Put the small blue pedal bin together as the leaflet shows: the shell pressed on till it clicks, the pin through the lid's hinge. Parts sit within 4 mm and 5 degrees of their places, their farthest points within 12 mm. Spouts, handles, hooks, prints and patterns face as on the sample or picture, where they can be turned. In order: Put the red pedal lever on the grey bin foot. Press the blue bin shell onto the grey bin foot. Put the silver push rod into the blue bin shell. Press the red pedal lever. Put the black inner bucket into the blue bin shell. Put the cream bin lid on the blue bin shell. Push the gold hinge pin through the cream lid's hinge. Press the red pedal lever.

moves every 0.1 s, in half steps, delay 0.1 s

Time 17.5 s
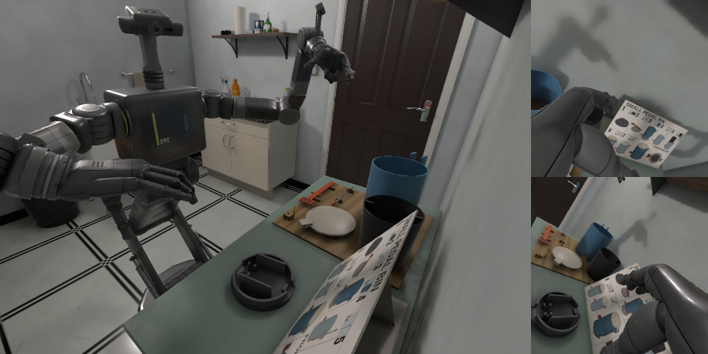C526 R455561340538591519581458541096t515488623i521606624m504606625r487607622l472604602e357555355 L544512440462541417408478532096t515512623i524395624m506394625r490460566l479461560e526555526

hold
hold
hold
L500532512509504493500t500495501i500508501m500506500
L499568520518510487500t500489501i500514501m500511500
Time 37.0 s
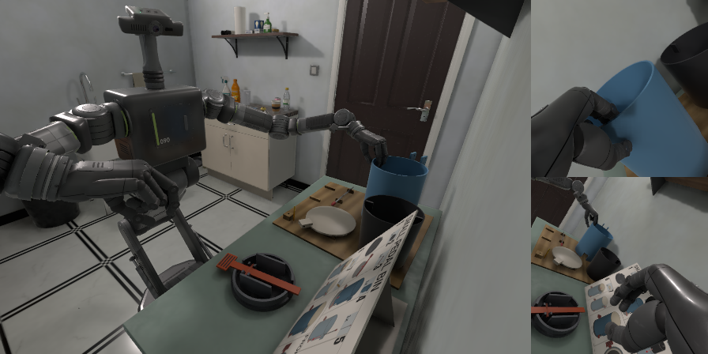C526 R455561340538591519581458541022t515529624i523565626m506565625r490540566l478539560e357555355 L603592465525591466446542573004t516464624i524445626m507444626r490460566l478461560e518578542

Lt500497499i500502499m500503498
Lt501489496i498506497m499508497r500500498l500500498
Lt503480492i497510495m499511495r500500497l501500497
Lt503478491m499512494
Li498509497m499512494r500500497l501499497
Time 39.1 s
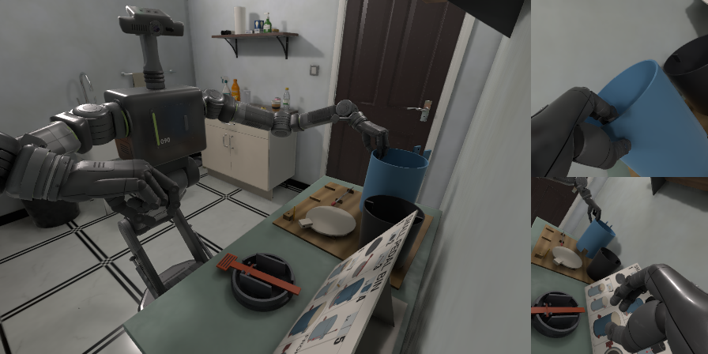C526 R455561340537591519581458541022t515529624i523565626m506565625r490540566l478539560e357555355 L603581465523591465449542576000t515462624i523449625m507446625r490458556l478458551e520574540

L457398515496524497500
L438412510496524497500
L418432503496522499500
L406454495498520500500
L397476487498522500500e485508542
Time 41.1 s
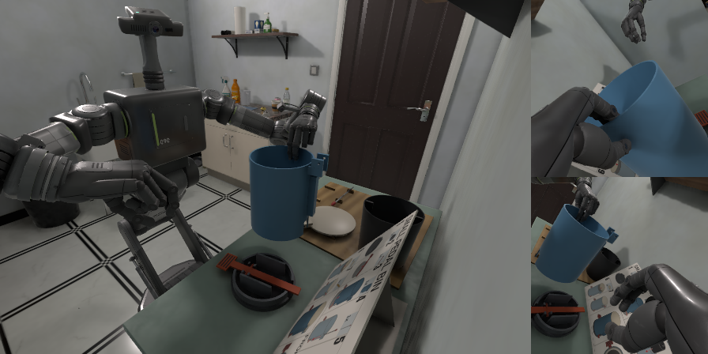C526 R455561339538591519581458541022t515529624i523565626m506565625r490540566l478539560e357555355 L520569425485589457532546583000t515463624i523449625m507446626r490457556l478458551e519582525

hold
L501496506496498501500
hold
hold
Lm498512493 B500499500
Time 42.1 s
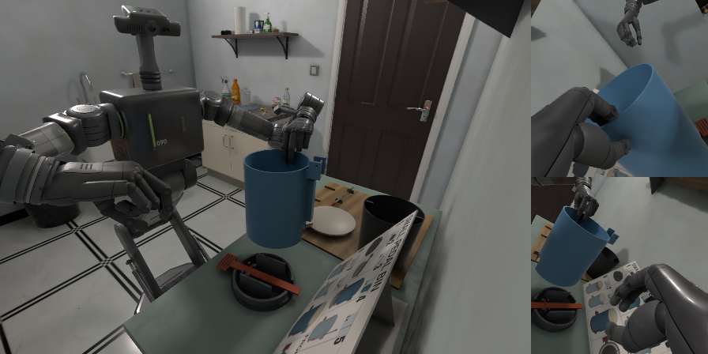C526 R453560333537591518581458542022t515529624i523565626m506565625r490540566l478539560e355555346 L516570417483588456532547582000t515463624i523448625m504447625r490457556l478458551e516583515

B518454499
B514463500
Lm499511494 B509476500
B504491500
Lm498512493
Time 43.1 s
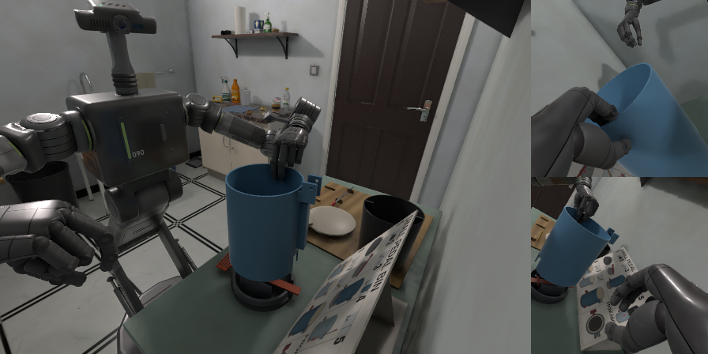C526 R445561309538591519581458541022t515529624i523565626m506565625r490540566l478539560e347555324 L509570393483589457533546582000t515463624i523448625m504447625r490457556l478458551e509583493

hold
hold
hold
L502510502500504500500
L504522503502508498500
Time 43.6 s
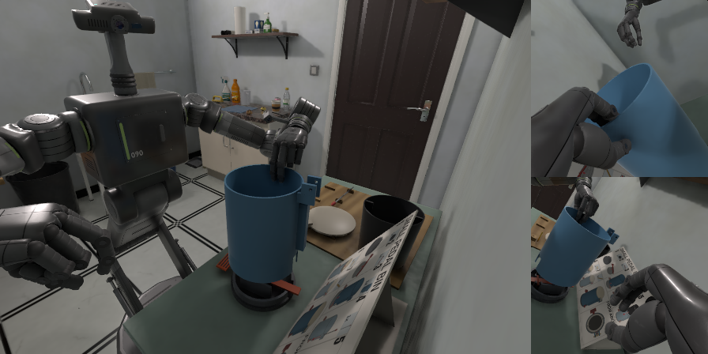C526 R445561309538591519581458541022t515529624i523565626m506565625r490540566l478539560e347555324 L508570393483589457533546582000t515463624i523448625m504447625r490457556l478458551e509583493

L504530503502506498500
L502530502t503478491m502510494
L499518504
L499502504
hold
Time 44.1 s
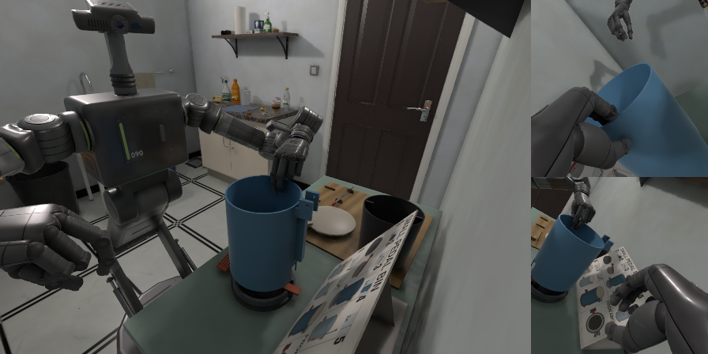C526 R445561308538591519581458541022t515529624i523565626m506565625r490540566l478539560e347555324 L509577393482590460536544582000t515463624i523448625m507447625r490457556l478458551e508585493

hold
R526498528500492500500 L500504502496494499500t503477490i498508496m497512493
R552498557500484500500 L500512500494490497500t503476490m497513493
R567496574500478500500 L502516502
R573496577500476500500 L501514504496498501500
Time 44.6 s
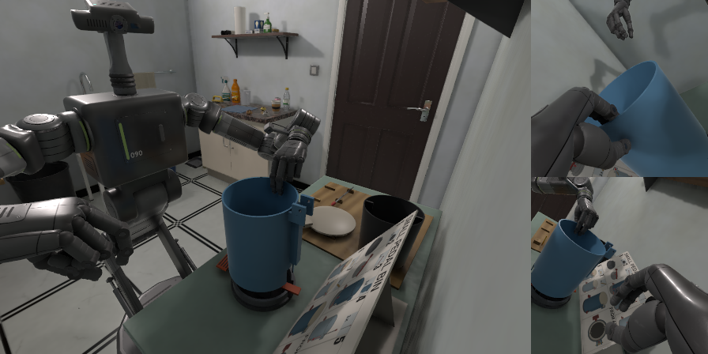C526 R450561314536591522578458546022t515529624i523565626m506565625r490540566l478539560e352556323 L509579392485590458534544583000t514462624i523448624m505446625r490457556l478458551e507586494

R574496579500476500500e578498496 L499510504i498509497
R572496578498478500500e577496500 L497508504
R571496576498478500500e582496505 L497506504
R571498576500478500500e589498510 L497506504
R572498578500478498500e591498517 L500502502498500500500
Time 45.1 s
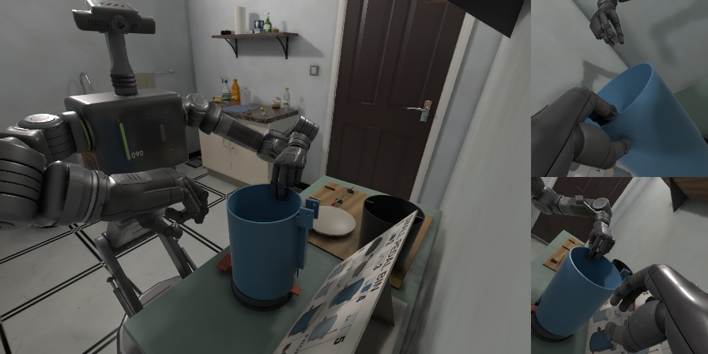C526 R470561335530591528566459562022t515529624i523565626m506565625r490540566l478539560e373556322 L509583393485589458533545583000t514462624i523448625m504447625r490457556l478458551e506589496

R571504576500476498500e590498522
R560522566500478500500
R548540552500480500500
R526548530
R505550509 L496494501
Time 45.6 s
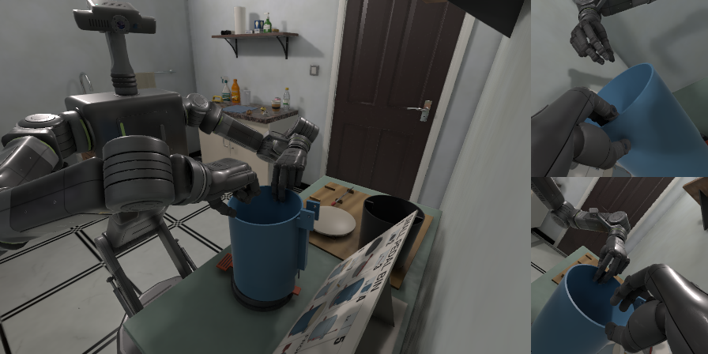C526 R488566354523591535552458575022t515529624i523565626m506565625r490540566l478539560e395557329 L510584393486589458533545583000t514462624i523448625m504447625r490457556l478458551e506589496

R494550499
R494552499
R498552500
R498546502e498518502
R498526502e498506500
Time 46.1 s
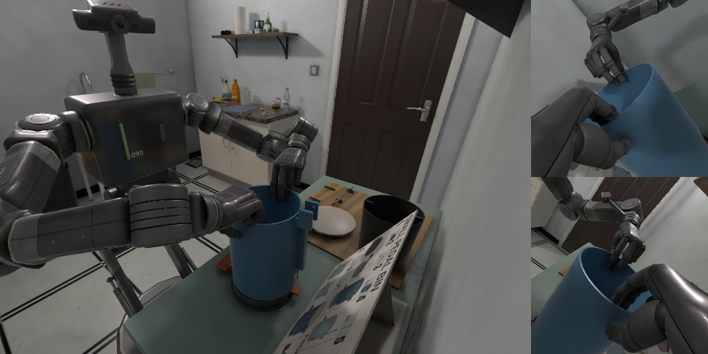C526 R489581355523591535551458575022t515529624i523565626m506565625r490540566l478539560e395565330 L509584393486589458533545583000t514462624i523448625m504447625r490457556l478458551e506589496

hold
hold
R498498502500498500500t500503500i500496500m500498500
R498498502t500505500i500494500m500495500
Ri500494500
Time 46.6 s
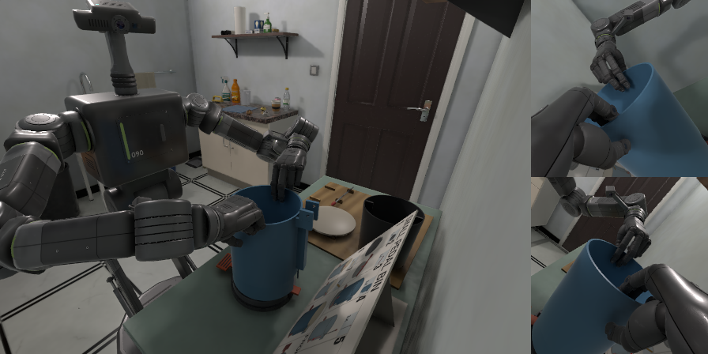C526 R489584355523591535550458576021t515529624i523565626m506565625r490540566l478539560e394566330 L509584393486589458533545583000t514462624i523448625m504447625r490457556l478458551e506589496

Rt500504500i500494499m500495500
Rt500504500i500494499m500495500
Rt500504500i500494500m500495500
Rt500504500m500495500
Rt500504500i500501500m500495500
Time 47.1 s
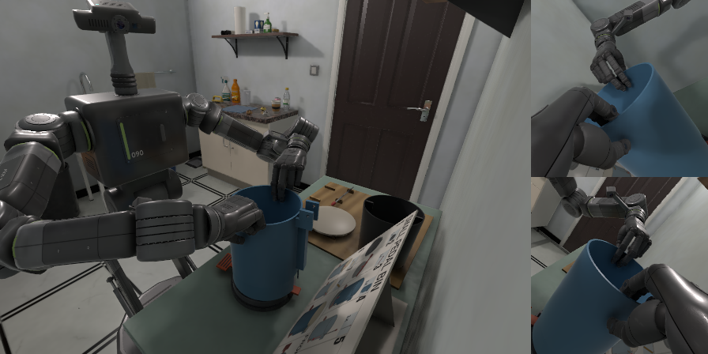C526 R489584355523591535550458576006t515536624i524556625m506557625r490540566l478539560e394566330 L509584393486589458533545583000t514462624i523448625m504447625r490457556l478458551e506589496

Rt500504500m500497500
Rt501508497i499493498m500496498r500500499l500500499
Rt502517493i498488497m499491495r500500497l501500497
Ri498488496m499491494
Rt502517493m499491495r500500497 Lt504475489i498510495m501513492
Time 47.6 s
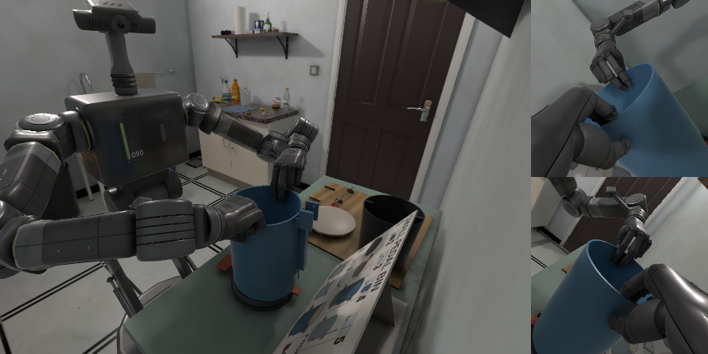C526 R489584355523591535550458576000t515539624i524554626m506554626r490540565l479539559e395566330 L509584393486589458533545583000t514462624i523448625m504447625r490457556l478458551e506589496

Rt502520492m500491495r500500497l501500498
Rt503522490i497489495m500490494l501500498
Rt503523490m500489494r500500497l500500498
Rr500500497l500500498
Ri497488495l500500498
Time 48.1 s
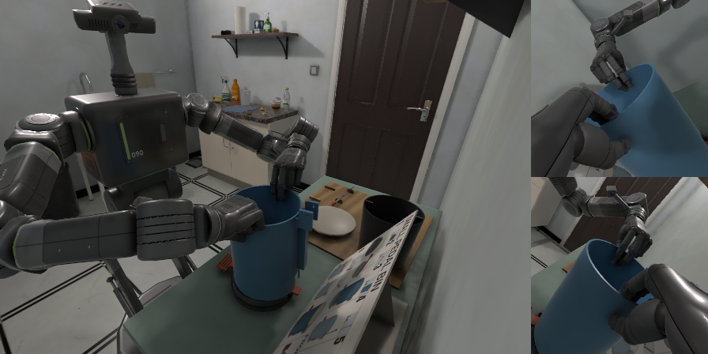C526 R489584355522591535550459576000t515540624i524553625m507554625r490540561l479539555e395566330 L509584393486589458533545583000t514462624i523448624m504447625r490457556l478458551e506589496

R494496501501502504500r500501497l500501498 L498500502497502506500
R491498503501504506500 L498502502498504510500
R491500503499504504500 L498504502
R496504501r499501499l500501499 L498504502
R496506501 L498506502
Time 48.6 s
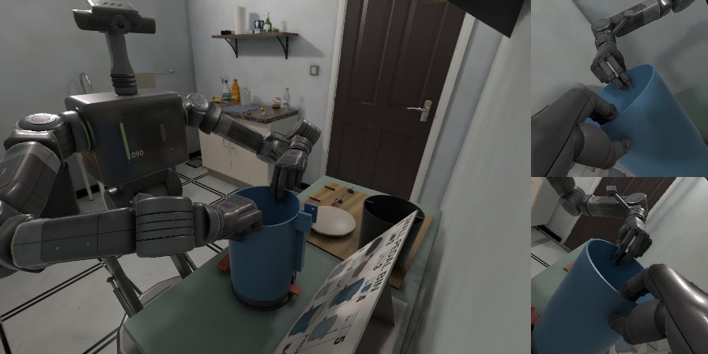C526 R488585355520592534553461575000t516540624i525553625m507553625r490541557l479540552e394566329 L509585393481589458533546583000t514462624i523448624m504446625r490457556l478458551e505590496

R496506501 L498506502
R498504500r500502499l500501499 L498504502
R498504500 L498502502
R498504502 L500504502
R496504501 L500504502
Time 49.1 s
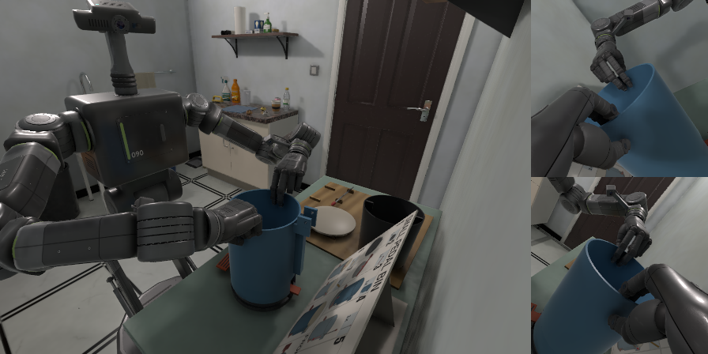C526 R488587355520592534554461575000t516539624i525552625m507553625r490543556l478542551e394567330 L509587393481589458533546583000t514462624i523448624m504446625r490457556l478458551e504591496

hold
hold
hold
R500502498502496500500t504528486i495485493m498487492 L493500503498496500500t505471486i497513495m500517490
R503506496502492500500t504529485i495484493m498486492 L491506505498494502500t505469484i497514494m500518489
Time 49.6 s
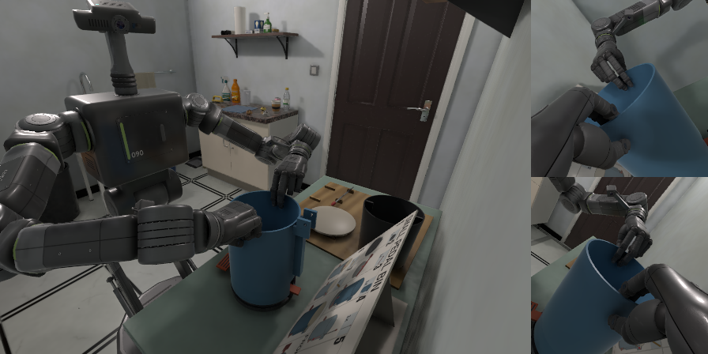C526 R488588355520592534554461575000t516540624i525553625m507553625r490543556l478542551e393567330 L509589393482589458533546583000t514462624i523448624m505446625r490457556l478458551e504591496

R502508500t504529485 L495508505498496502500
R500508500500498498500m497486491 L497508504m498515490
R496510499 L498508502i495515493m498515491
R496510499 L498508502
R496512499 L498512502
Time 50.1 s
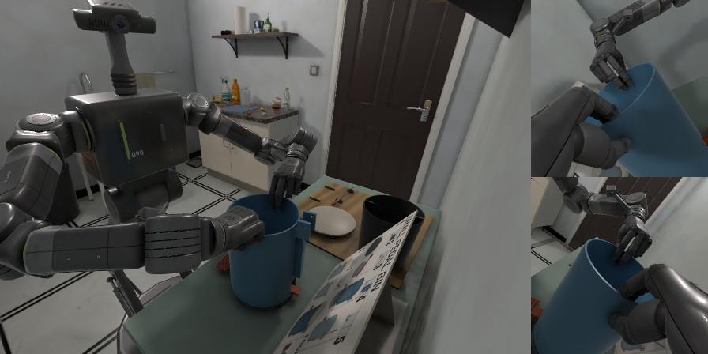C526 R489591355519592535551461576000t517540623i527552625m509553624r490543556l478542551e396568331 L508591393483589457530546584000t515461623i524448625m507447625r490457556l478458551e503592498

R498516500 L500514502
R498516500 L500514500
hold
Rt504529485i493483492m496486492
hold
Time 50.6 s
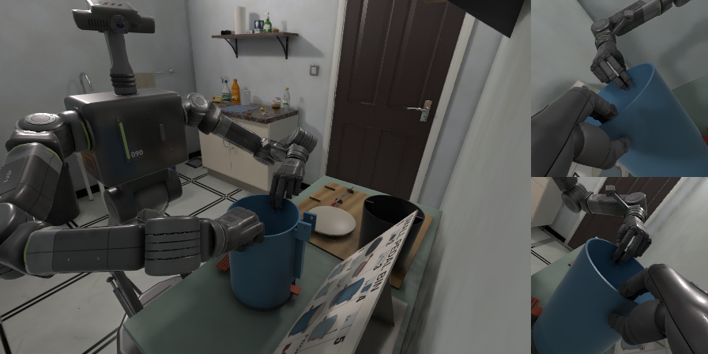C526 R489591355519592535551460576000t517540623i527552625m509553624r490543556l478542551e396569331 L509592393483589457530546583000t515461623i523448625m506446625r490457556l478458551e503593498

Lt505470485m498517490
R500508498 L498508502
R502502498 L498502502
R502496498 L498498502
R500492498 L496492501
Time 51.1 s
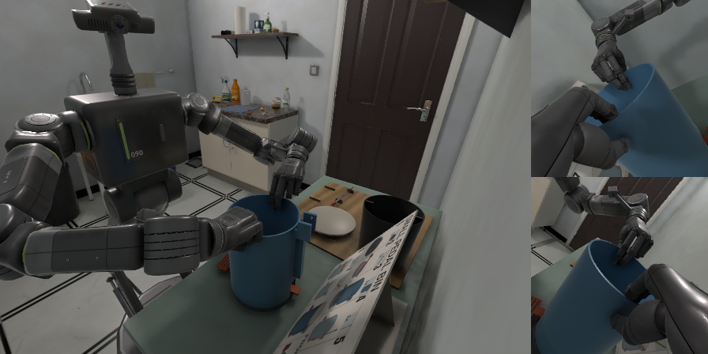C526 R488591355519592535551461577000t514541623i517553625m504554625r490543556l478542551e396569331 L509591393483589458530546584000t515461623i523448625m507447625r490457556l478458551e503593498

R500486500 L498488502
R498484500 L497484504
R496486501 L495484503
Rt507528486i502482492 L495488503
hold
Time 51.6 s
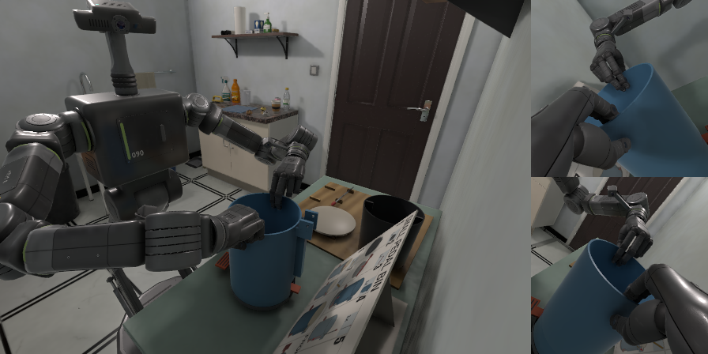C526 R489589355518592535551461577000t513540623i517553625m504554625r490543556l478542551e396568331 L509590393483589458530546584000t515461623i523448625m507447625r490457556l478458551e503592498

hold
Rt504528486i498484492
hold
hold
hold
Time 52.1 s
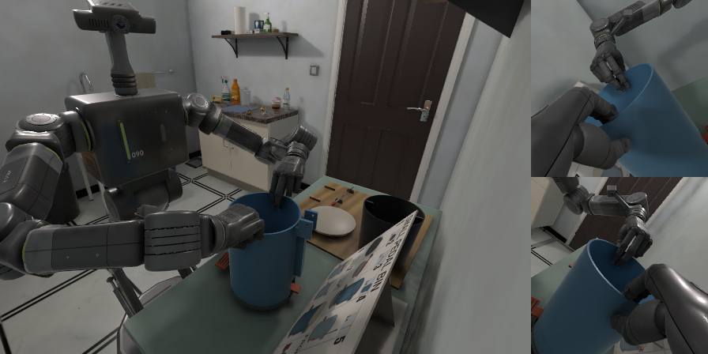C526 R489589355518592535551461577000t513540623i519553625m504554625r490543556l478542551e396568331 L508590393483589458530546584000t515461623i523448625m507447625r490457556l478458551e504592498

Ri501482492
L498496502
R498502500 L498500502
R498504500i499484492 L498504502
R496506501 L498504502
R496504501t502516494i500490496m501491496 L498504502500500500500t503482493i498508497m499509495
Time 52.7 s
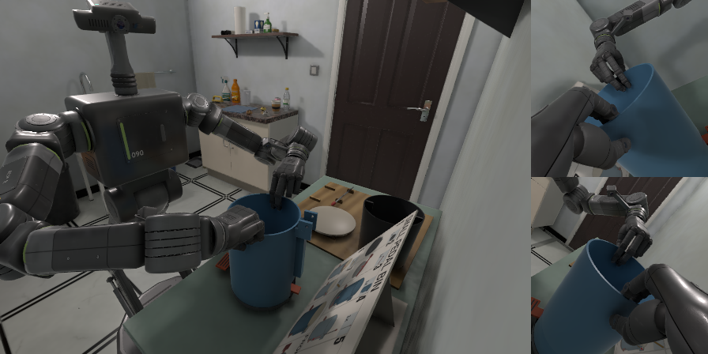C526 R489590355518592535551461577000t514540623i520552625m504554625r490543556l478542551e396568331 L508591393483589458530546584000t515461623i523448625m507447625r490457556l478458551e503592498

Rt501501500i504498500m500499500 Lt500498500i500501500m500501500
Rt501499500i503501500m500501500 Lt500501500i500499500m500499500
Rt501499500i501501500m499501500 Lt500501500i500499500m499499500
Rt500499500i500502500m500502500 Lt500502499i500499499m500498499
Rt500498500i500502500m500502500 Lt500502499i500498499m500498499
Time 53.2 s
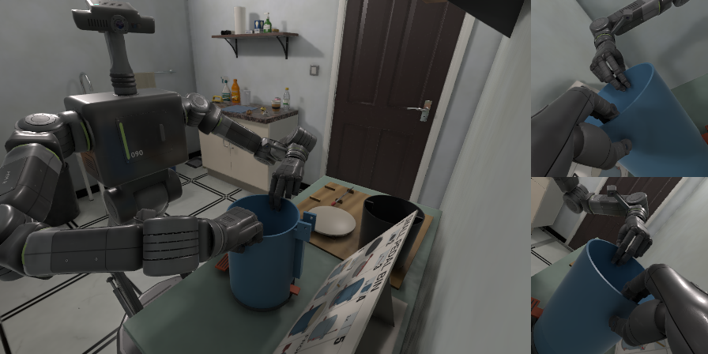C526 R488591355519592535551460576002t514538624i521554625m504556626r490543556l478542551e396569331 L508591393483589458531545584003t516463624i524445625m507445626r490457556l478458551e503592498

Rt500491500i501509500m500509499r500499502l500499501 Lt499509500i500491500m500491499r500501502l500501501
Rt500490500m501507499r500498506l501498505 Lt499507501i500490501m500490500r500500504l501502505
Ri502507500m502506500r500499505l500499503 Lt500505501i500493501m499492500r500501504l500502503
Rt501498500r500499503l501498505 Lm499498500r500503505l501502505
Rr500500502l501499504 Lm499501500r500503504l500500503
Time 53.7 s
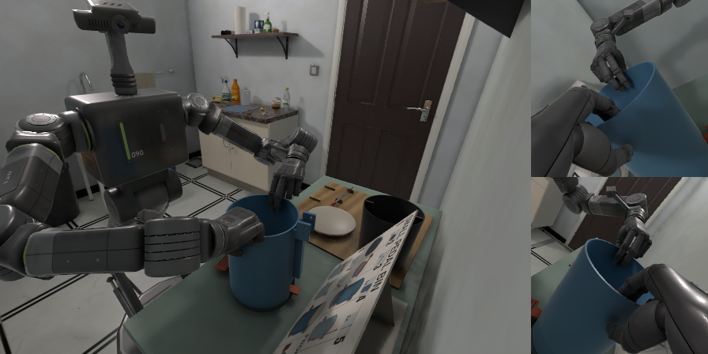C526 R489591355519592535551460576020t514528624i522563625m505564625r490541560l478540555e396569331 L509592393483589458530546584021t515471624i524436625m507434625r490458560l478460554e503593498

Rt501501501r500500502 Lr500501504
Rt500501501i501500500r500500502l500500502 Lr500499503l500500502
Rr500500502l500500502 L498498502r500500502l501501502
Rr500500502
Rr500500502 Lr500500501
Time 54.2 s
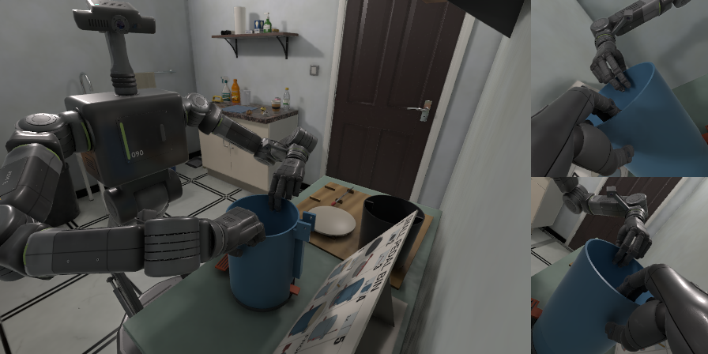C526 R489591355519592535551460576020t515529625i524564625m506564625r490541564l479539559e396569331 L508592393483589458530546584020t515471624i524436625m506435625r490460566l479461559e503593498

hold
R496496499r500499501
hold
R498498500
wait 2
R498488502 L498488502
R498474502 L498474502
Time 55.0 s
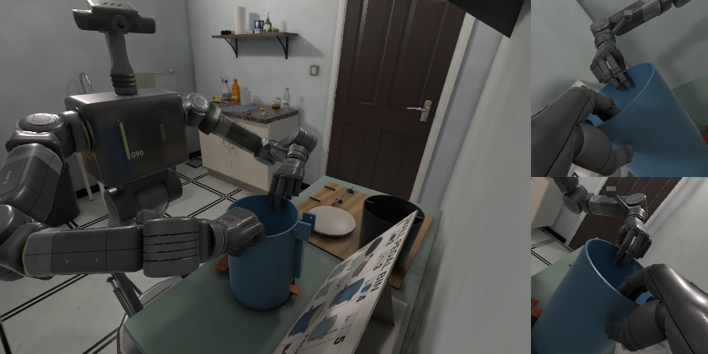C526 R488591355519592535551460576020t515530625i524564625m506564625r490540566l479539560e396569331 L508592393483589458530546584020t515471624i524436625m506435625r490460566l479461559e503593498

R498452500e503472494 L498452502
R494434497500502500500e499464492 L499436504500498500500t500501500i500499500m500499500
R479422482500510500500e478466484 L513438520503488494500
R459422465500516498500e453470476 L530454541506476491500
R440442446500522498500e427480472 L541486557508468487500
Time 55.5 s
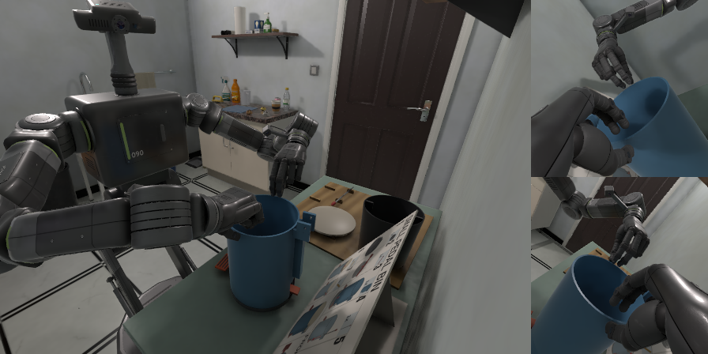C526 R487577353520592535553460575020t515530625i524564625m506564625r490540566l479539560e394562329 L510580395486590458528544585022t515472624i524435625m506435625r490460566l479461559e506587498

R428464434500524498500e413492476 L548518564508466487500
R423476427500524498500e408494481 L550534565510466487500
R423480425500524498500 L552536565512466488500
R423482425500524498500 L554538565514466490500
R423482425498524498500 L554538567514466490500
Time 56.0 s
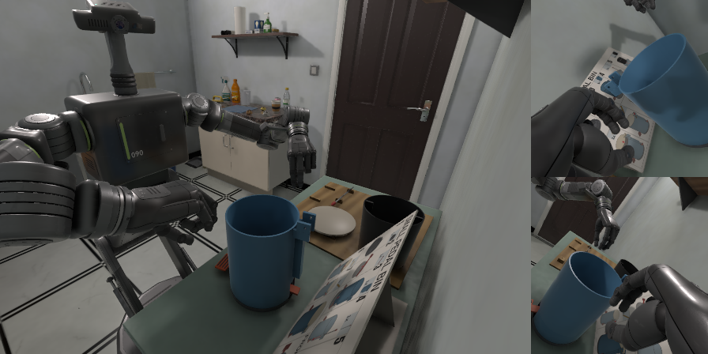C526 R469567335529591529568459561020t515530625i524564625m506564625r490540566l479539560e371559323 L524584412509593465504535594022t515472624i524435625m506434625r490460566l479461559e504582517

R423480427498524498500 L552536565514466490500
R423480427500524500500e426484504 L554536567514466490500
R428482432500522500500e434484508 L554536565515466492500
R438482442498520498500e446486508 L556538566517466493500
R465490466498512500500 L556538566517466495500
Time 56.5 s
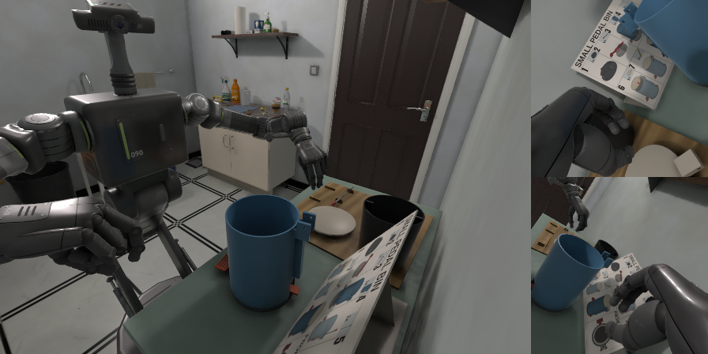C526 R448562314536591521579458544020t515530625i524564625m506564625r490540566l479539560e350556323 L540594431525595483475523594022t515472624i524435625m506434625r490460566l479461559e499577532

R490496488 L556538566517466495500
R502498500500500500500 L557538564517466497500
L559538564516464499500
L557536564516466499500
L555536561516468499500
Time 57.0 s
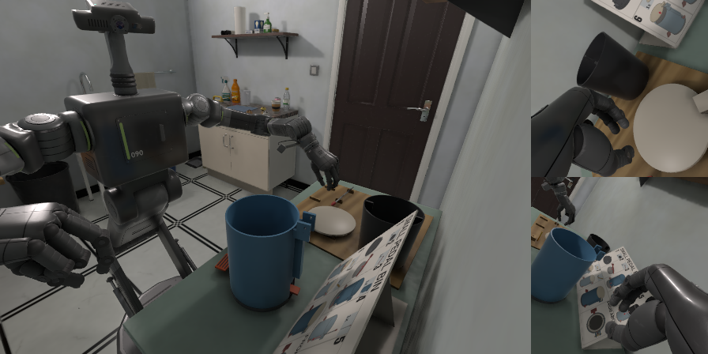C526 R444561309538591519581458540020t515530625i524564625m506564625r490540566l479539560e346555324 L557605450530595508446510583022t515472624i524435625m506434625r490460566l479461559e497575536

L553534559516468499500
L546530552514472500500
L527518531508484501500
hold
hold
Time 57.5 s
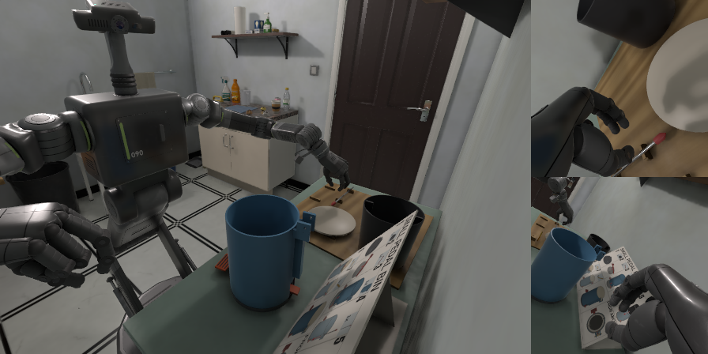C526 R444561309538591519581458540020t515530625i524564625m506564625r490540566l479539560e346555324 L569614464525593527426500568022t515472624i524435625m506434625r490460566l479461559e498577534

hold
hold
L500520500500498498500
L502540502
L500550502500496500500
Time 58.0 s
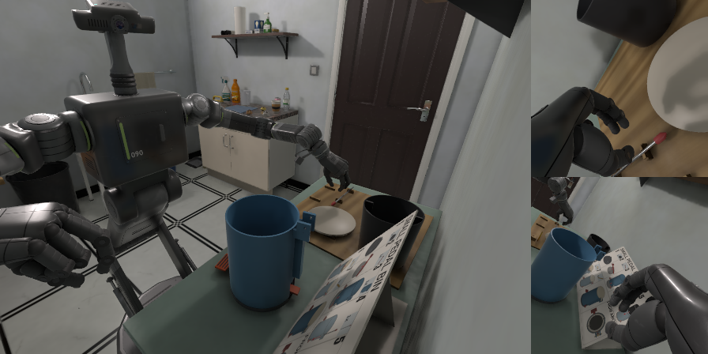C526 R444561309538591519581458540020t515530625i524564625m506564625r490540566l479539560e346555324 L569615464525593527426500567022t515472624i524435625m506434625r490460566l479461559e498578533

L500550500
L500548500502498500500
L500542500
L498540500
L500534502
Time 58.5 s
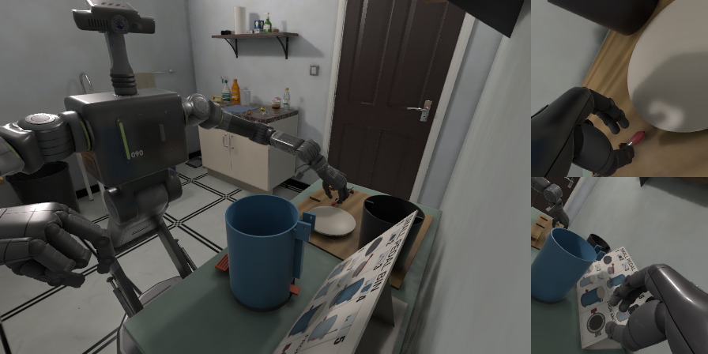C526 R444561309538591519581458540020t515530625i524564625m506564625r490540566l479539560e346555324 L570629465524593529424500565022t515472624i524435625m506434625r490460566l479461559e496583532

L500518502
hold
L498498500
Lt500498500i500503500m500502500
Lt500495500i500505500m500504500
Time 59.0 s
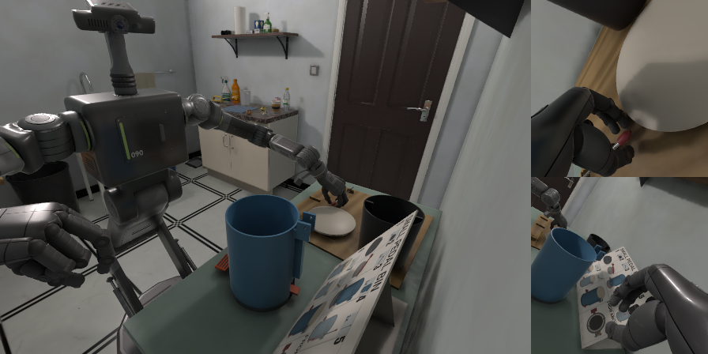C526 R444561309538591519581458540020t515530625i524564625m506564625r490540566l479539560e346555324 L570634465525593529424500565022t515472624i524435625m506434625r490460566l479461559e495585531

Li500505500m500504500
Lt500496500i500506500m500504500
Lt500496500i500506500m500504500
Lt500496500i500506500m500504500
Lt500496500i500506499m500504500
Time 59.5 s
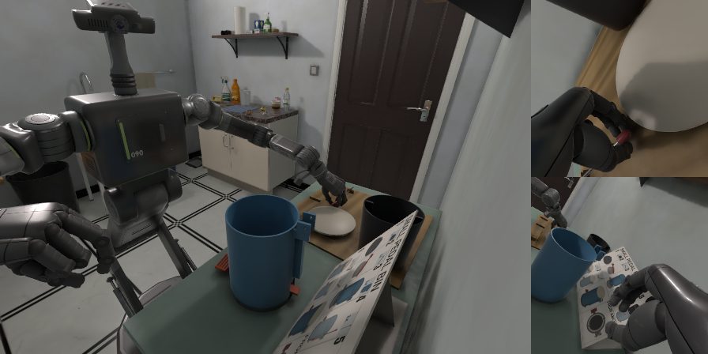C526 R444561309538591519581458540020t515530625i524564625m506564625r490540566l479539560e346555324 L570634464525593529424500565010t515466624i524443626m506440625r490460566l479461559e495585531

Lt500501500i500501499m500505500
Lt500497499i499503499m500500499r500500499
Lm500499499r500500498l500500499
Lt500495499
Li500502499r500500498l500500498
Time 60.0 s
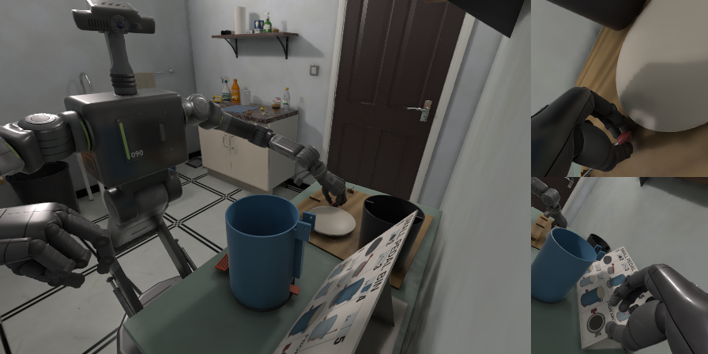C526 R444561309538591519581458540020t515530625i524564625m506564625r490540566l479539560e346555324 L570634465525593529424500565009t515467625i524444626m506442625r490460565l479461559e495585531

hold
hold
L500486502
L500470502
L500456500
